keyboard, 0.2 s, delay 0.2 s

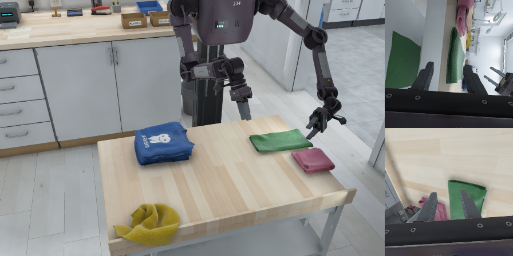R 228 772 1211, 27 86 -44, -24 50 83, 40. L 538 908 1307, -67 22 -71, -23 -97 -8, 52. Base. Camera 1713, 1 56 83, 100 -2 0

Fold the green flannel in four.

L> f3 k1 q1 j2
